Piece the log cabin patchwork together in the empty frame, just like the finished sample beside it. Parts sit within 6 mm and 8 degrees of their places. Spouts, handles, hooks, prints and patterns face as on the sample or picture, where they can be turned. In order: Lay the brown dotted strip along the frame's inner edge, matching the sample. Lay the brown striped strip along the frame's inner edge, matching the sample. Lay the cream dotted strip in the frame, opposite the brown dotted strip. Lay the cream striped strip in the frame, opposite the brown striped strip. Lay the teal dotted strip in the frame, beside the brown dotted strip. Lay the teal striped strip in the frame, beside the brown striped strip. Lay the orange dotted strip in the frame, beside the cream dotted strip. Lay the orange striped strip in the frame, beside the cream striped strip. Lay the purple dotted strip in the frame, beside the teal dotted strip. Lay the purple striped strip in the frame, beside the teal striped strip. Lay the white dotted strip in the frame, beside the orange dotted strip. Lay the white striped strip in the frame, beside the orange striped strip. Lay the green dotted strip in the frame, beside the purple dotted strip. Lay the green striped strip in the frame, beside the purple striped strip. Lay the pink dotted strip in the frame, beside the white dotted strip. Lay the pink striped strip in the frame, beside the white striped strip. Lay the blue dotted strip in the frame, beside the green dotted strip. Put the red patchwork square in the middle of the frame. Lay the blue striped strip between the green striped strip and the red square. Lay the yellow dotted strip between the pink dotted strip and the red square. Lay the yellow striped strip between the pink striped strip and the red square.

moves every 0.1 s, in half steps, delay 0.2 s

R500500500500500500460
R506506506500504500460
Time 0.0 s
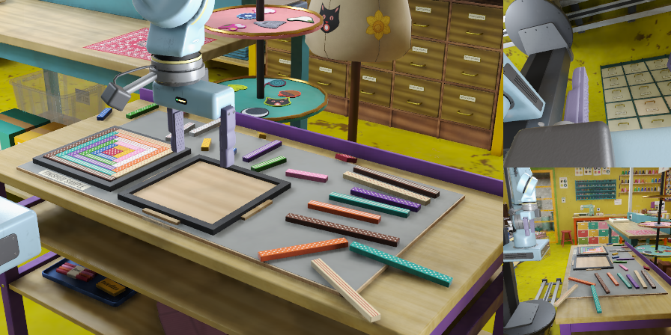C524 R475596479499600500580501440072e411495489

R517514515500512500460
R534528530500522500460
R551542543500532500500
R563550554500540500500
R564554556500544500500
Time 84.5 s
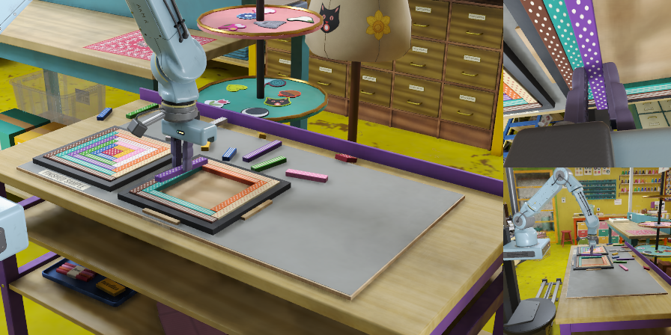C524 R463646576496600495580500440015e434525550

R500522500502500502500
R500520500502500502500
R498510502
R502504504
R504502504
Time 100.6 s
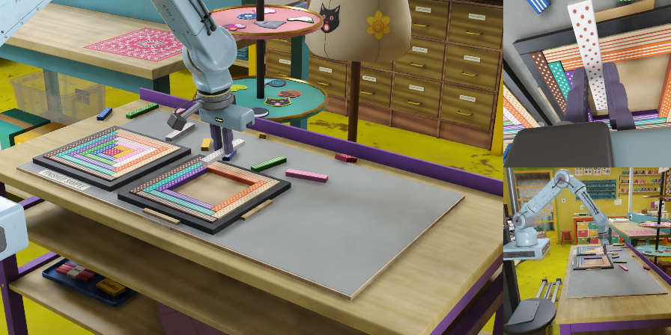C524 R483642583507599509580500439015e441527543

R513516421
R510516441500500498500
R507512462
R503506482
hold
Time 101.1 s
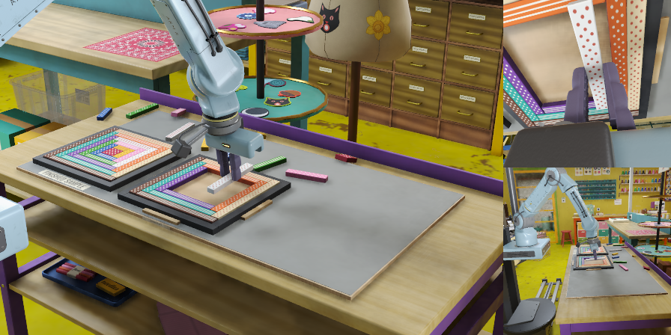C524 R487646563508599510580500440015e446527530

hold
hold
R500512502498500496500
R500522504496500494500
R500520504
R500510498498500498500
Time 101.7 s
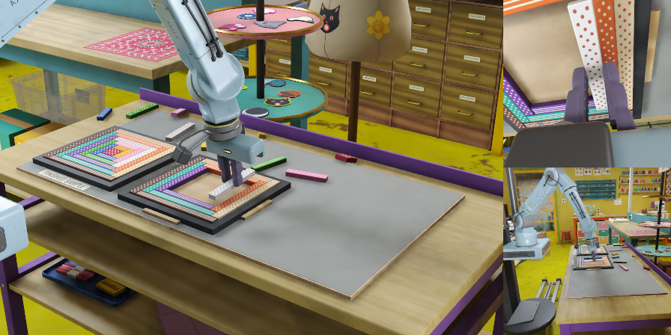C524 R487648561510599509580498440015e446528533

hold
R498500498498500500500
R498504498496500504500
R500506500491500507500
R502504500492500505500
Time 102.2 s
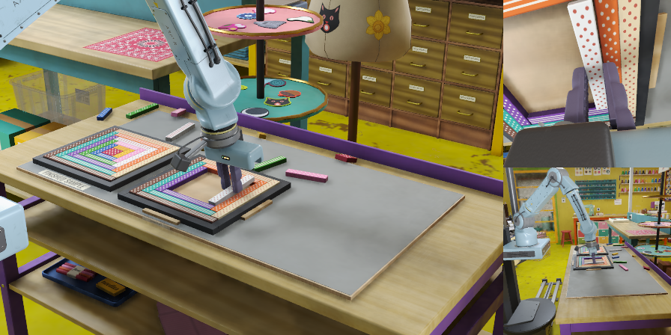C524 R487650561511599507580496440015e446529535

R502502502496500504500
R502502500
R504502498
hold
hold
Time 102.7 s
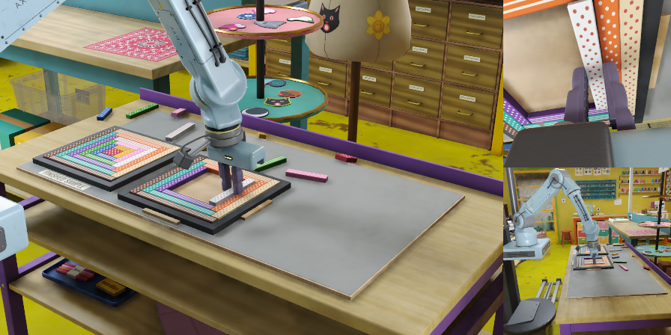C524 R487651561507600503580496440015e447531536

R500500500500500500510
R498500502
hold
hold
hold
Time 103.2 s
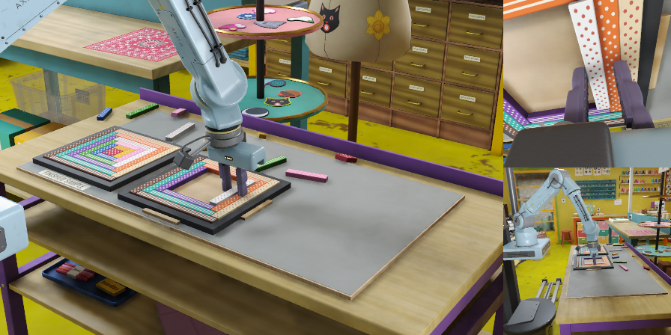C524 R487651561507600503580497439025e447531536

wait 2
R500484500
R498470502
R493474516
R488484535500498500500
R478490563498496502500
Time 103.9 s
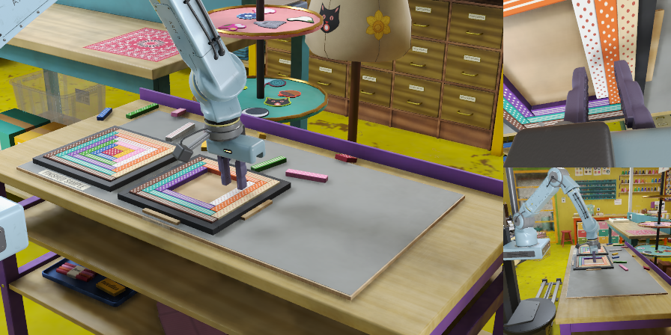C524 R486646563507600503580496440025e444528536

R468490586498494502500
R461496600500494502500
R461498600500494502500
R461500600498494504500
R461500602498494504500
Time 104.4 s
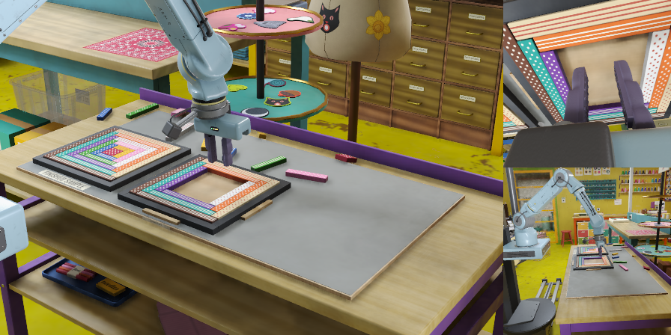C524 R478645585505600502583497444025e438529550

R461500602500494502500
R461500602500494502500e481526551
R461500602500494502500
R463502600500494504500
R461500600500494504500
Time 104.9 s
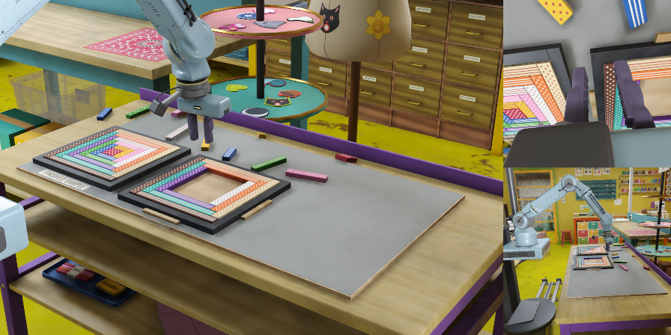C524 R467645613502600501586499449025e432536566

R463502598500494502500
R464508592500494502500
R468512582500494502500
R478512559
R486508537500498500500
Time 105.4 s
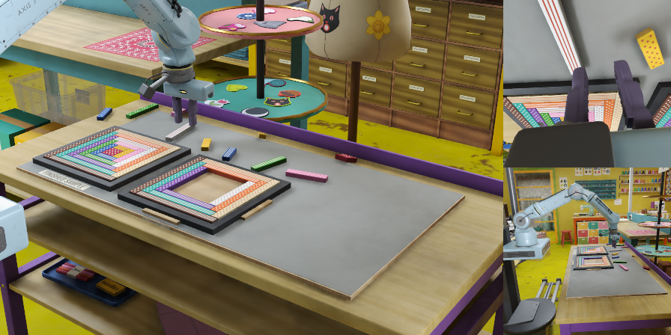C524 R457646639499600500589501454025e425548580

R493504518
hold
hold
R500506500
R500516500
R500524498
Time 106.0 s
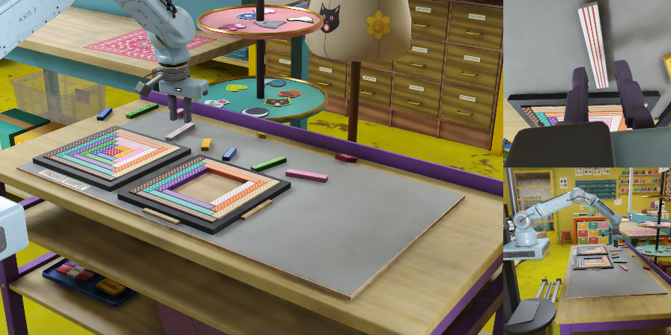C524 R455647644500600500589500454025e424552583

R500526496498500500500
R500520498
R500512500
hold
hold
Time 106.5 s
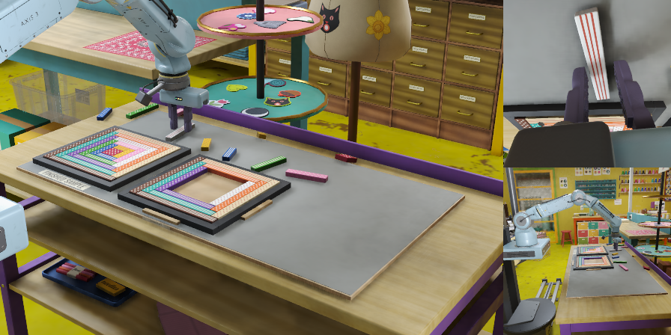C524 R455653644499600499589500454025e424555584

hold
R500500500500500500475
hold
hold
hold
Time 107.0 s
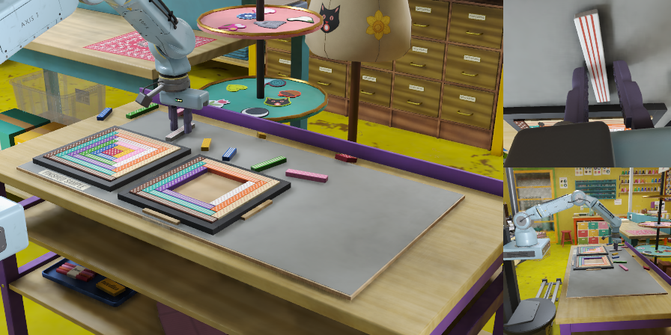C524 R455653643499600499589500454016e424555584

hold
hold
R500498500
R500484500
R502468498
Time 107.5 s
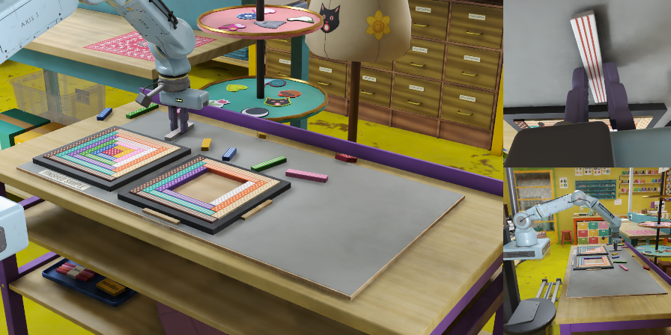C524 R455653643499600499589500454015e424555584

R505464490500508500500
R512470477500520500500
R523470453500536498500
R533470430498552498500
R540480416498566498500
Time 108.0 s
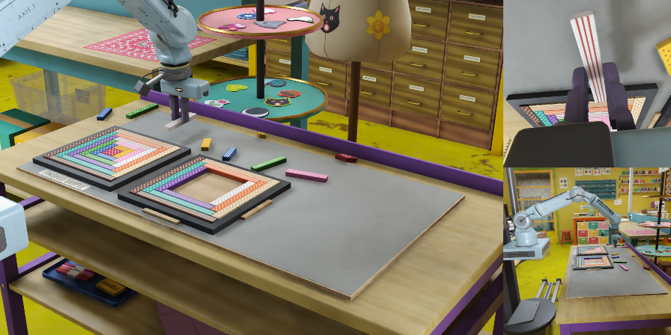C524 R458645638500600499581499441015e424547580

R542492409498572498500
R544498405498574496500
R544500405498574496500
R544500407498572496500
R544500405500574494500
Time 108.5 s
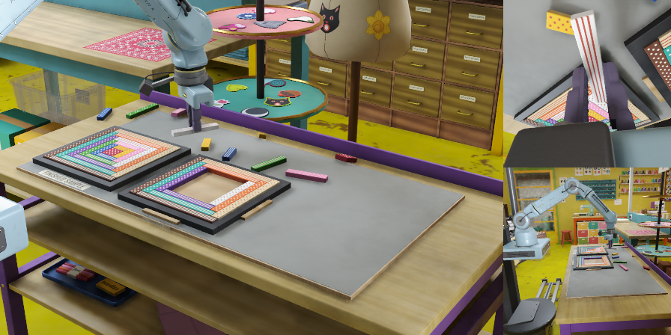C524 R469642613502600497526497404015e425536572

R544502407500574494500
R542504411500570494500
R540510414500564494500
R535514424500556494500
R526516446500542496500
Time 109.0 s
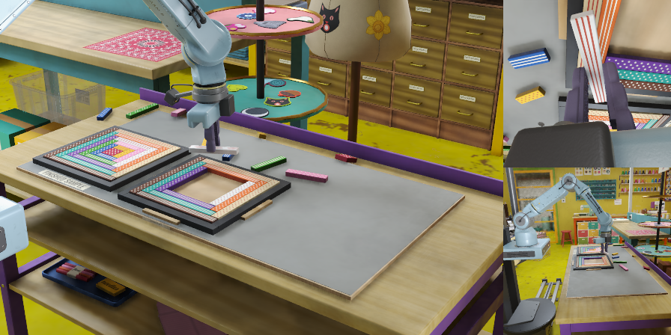C524 R481643588505600495460497409015e428532566

R516512467500528498500
R507506482
hold
R500500500500500500500
hold
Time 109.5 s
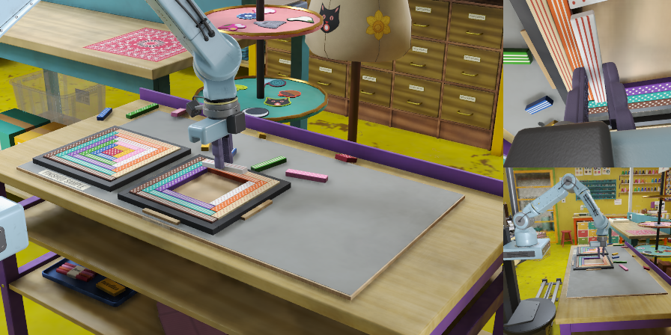C524 R485646580506600494440498420015e431534565

R500502502
R500512502
R502522502502500500500
R502520502
R500510502
R498502502
R496502502500500502500
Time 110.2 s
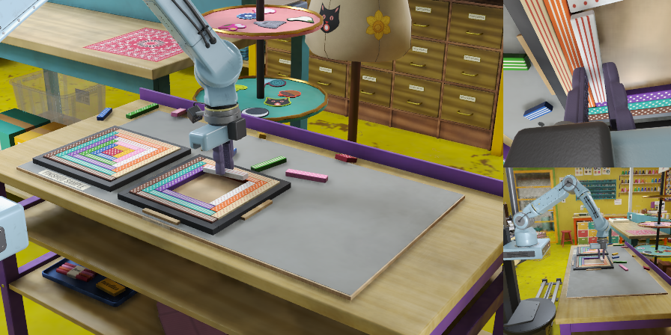C524 R485650580506600494440499420015e433536566

R498504502503500508500
R502506500507500511500
R502506498507500509500
R502502498506500506500
R504502500
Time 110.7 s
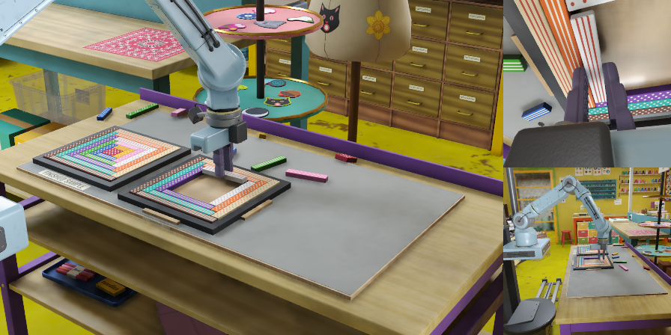C524 R485651580500600498440498420015e436537562

R504500502
hold
hold
hold
R502500502500500500510
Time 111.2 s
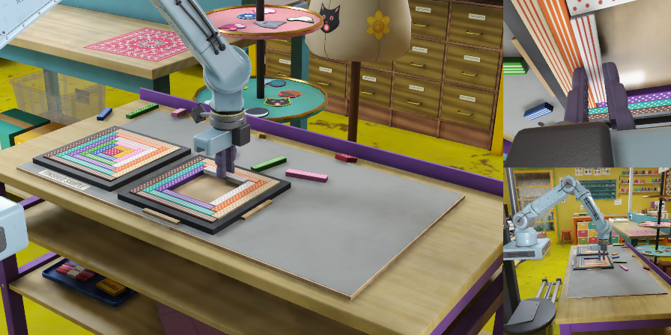C524 R486651580498600499439498420015e437538562

R502500502500500500509
hold
hold
hold
hold
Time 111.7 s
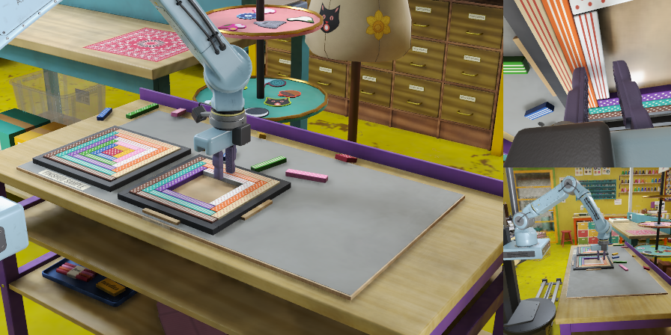C524 R486651581498600499439498420024e437538562

R500484500
R500472502
R493474514502494498500
R482484531502486498500
R468488556504476496500
R457490577504466496500
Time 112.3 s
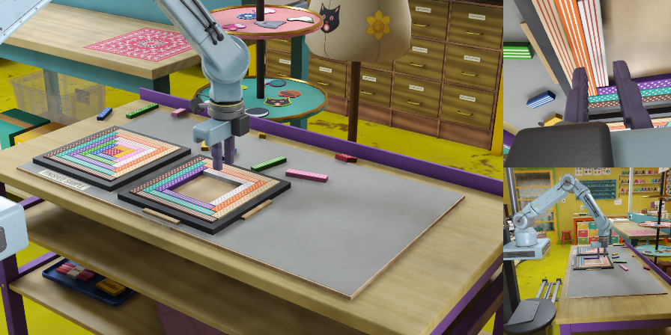C524 R484646584499600500444499417024e434534562

R452494587504462496500
R450500591504460494500
R450500593505460492500
R450500591505460492500
R448500591504460494500
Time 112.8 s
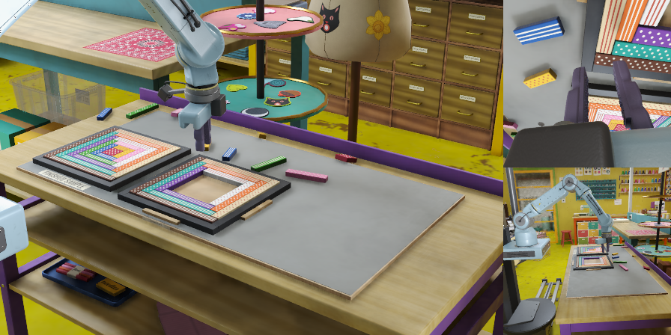C524 R471645607503600505476505403024e426534570

R448500593504460494500
R450500591505460492500
R450500591505460490500
R450500591503460490500
R450500591503460490500
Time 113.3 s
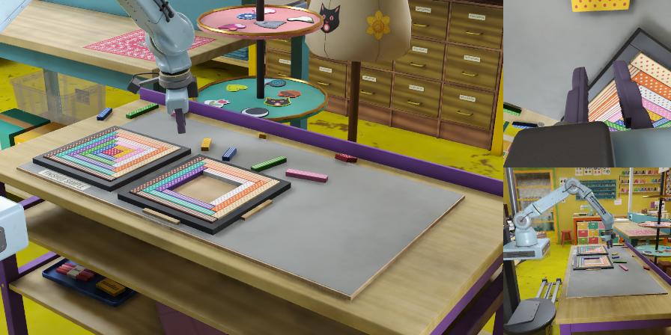C524 R457645632507599511515510402024e417538580

R450500591503462490500
R450498589503462490500
R448500591503460490500
R450500593501460490500
R450502589501462488500
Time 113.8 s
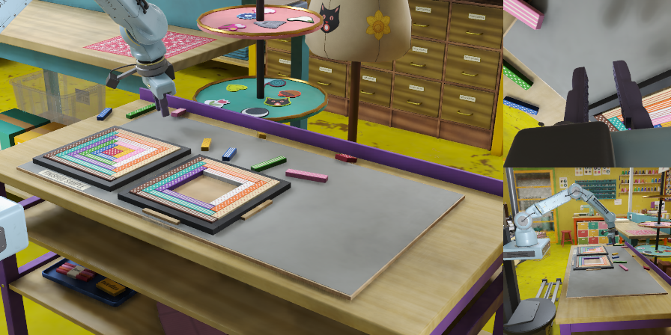C524 R443645657511598516552509415024e408546590

R452506585501464488500
R457514579501466490500
R461520570501470490500
R471518550503478492500
R482514533502486496500
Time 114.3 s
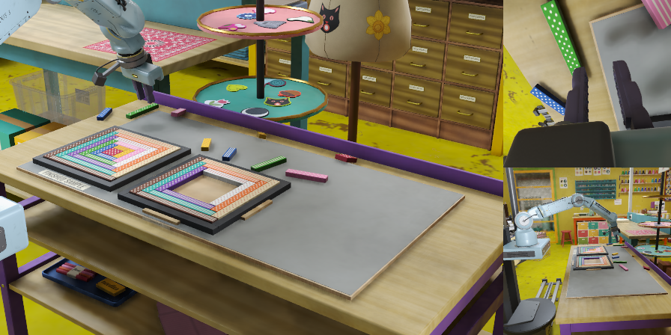C524 R430648680514597521578502437024e400562599

R493508516500494498500
hold
R500498500
hold
hold
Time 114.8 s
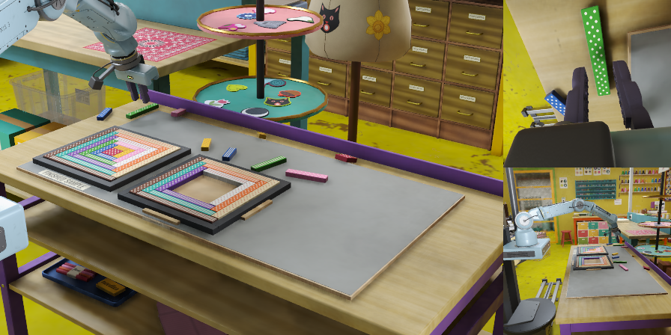C524 R428649684515596522581501442024e398567601

R502506500
R504514502
R504524504
R504526504
R504520502
R502512500
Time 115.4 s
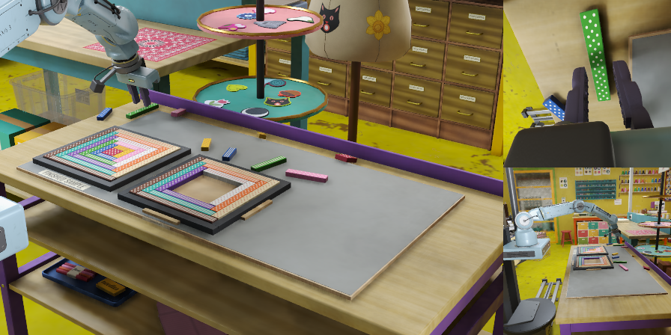C524 R428653685515596522581501442024e399572602

hold
R500500500
hold
hold
R500500500500500500476
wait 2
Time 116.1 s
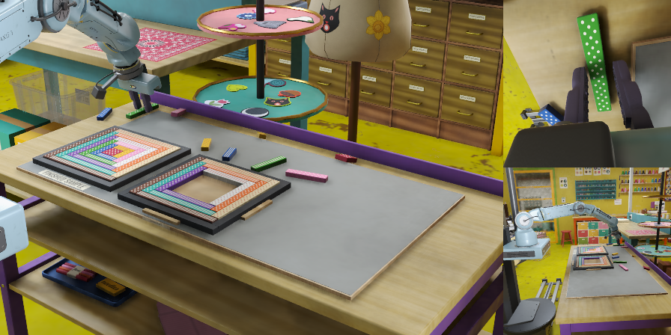C524 R429655685515596522581501442024e399573602

hold
hold
hold
R500488500
R500464500
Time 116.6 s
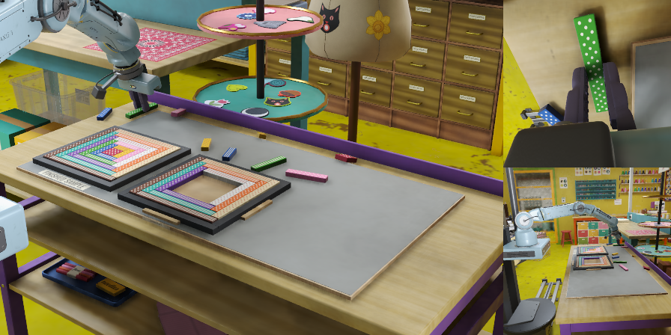C524 R429655685515596522581501442015e399573602

R502452494500504500500
R507462482498514504500
R515470461499530510500
R522470435499550516500e520428471
R528474416497564520500e522428467
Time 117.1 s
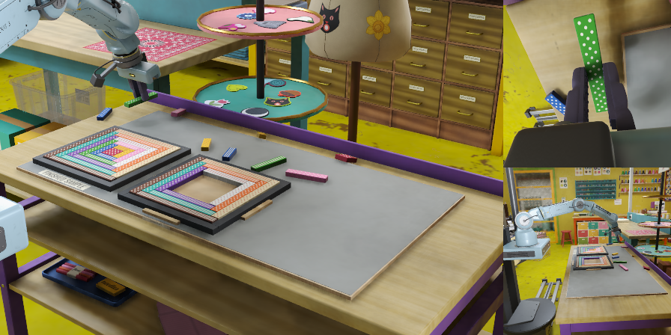C524 R430647682515597520576502435015e399563600

R532490404495574522500
R535498398495580522500
R537500398493580520500
R537502396491582517500
R535502398489582515500
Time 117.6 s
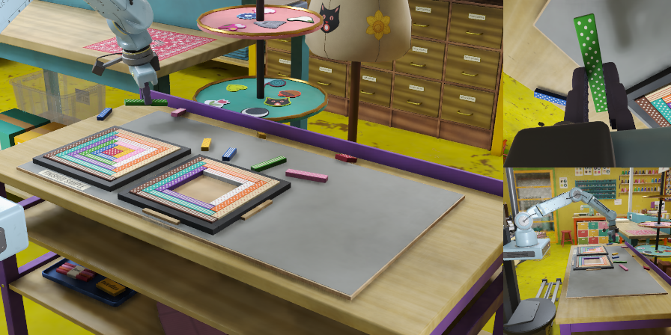C524 R438642658507599510520508402015e404545591

R535500396489582513500
R535500398487582511500
R537502398485582509500
R537502398484580507500
R535500398482580505500
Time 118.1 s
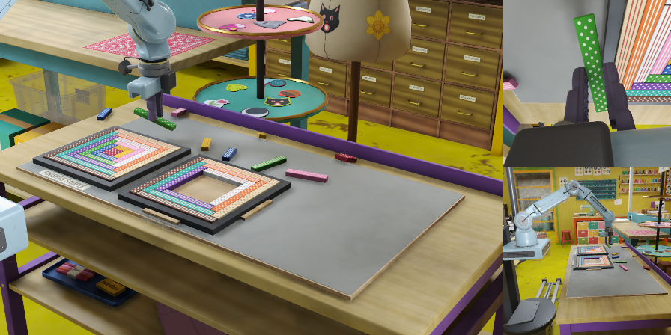C524 R448642630498600497444497417015e408538585

R533500400480580503500
R535500400480580501500
R535500400478578499500
R535502398476578494500
R535504402476576494500
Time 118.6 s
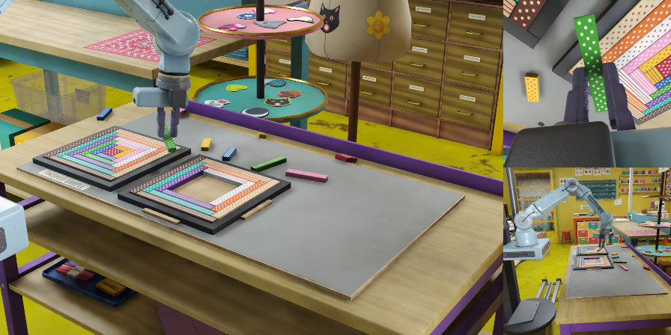C524 R458642602488598485403485481015e411537583

R532506406476572492500
R530512414476566492500
R523516427478554493500
R517514451484536495500
R510508473492520495500
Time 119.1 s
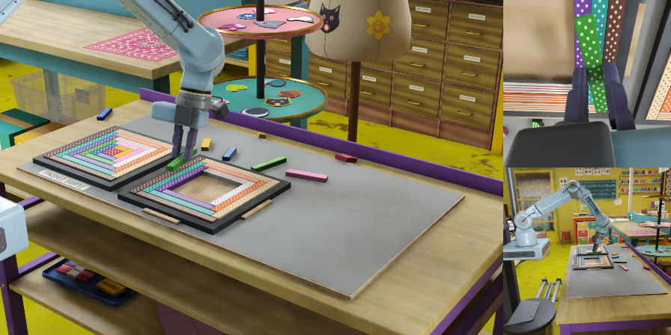C524 R467644576480594473413495549015e416544584

hold
hold
hold
hold
R500510502505502508500
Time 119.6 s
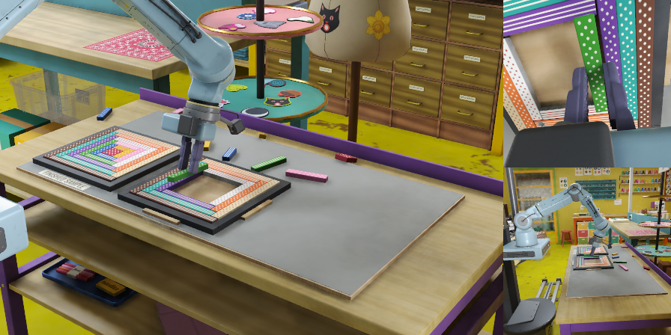C524 R469646571479593471420500560015e417546585

R502522502509504513500
R502520500507502511500
R500508502
R500504504
R502502504502502498500
